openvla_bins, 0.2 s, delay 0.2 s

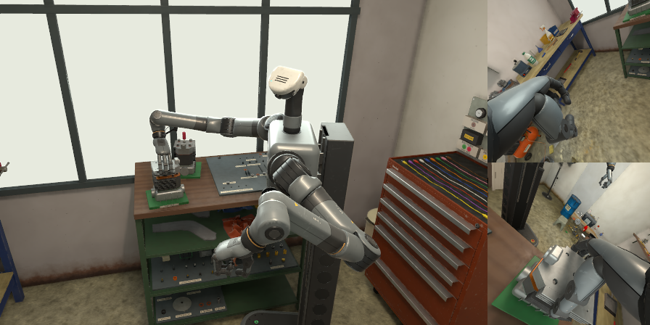R -374 17 1769, -4 90 42, 34 41 -85, 96, tips 17 -15 120, 30 111 120, 6 111 123, -18 111 120. L -33 290 956, -2 90 43, 97 12 -22, 10, tips 18 -28 107, 26 -65 109, 6 -44 75, -13 -40 67. Camera 957, 2 -90 -43

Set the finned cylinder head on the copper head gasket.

128 129 128 128 128 128 251 128 128 128 128 128 128 128 128 128 128 128 128 128 128 128 128 128 128 27 128 128 128 128 128 128 128 128 128 128 128 128
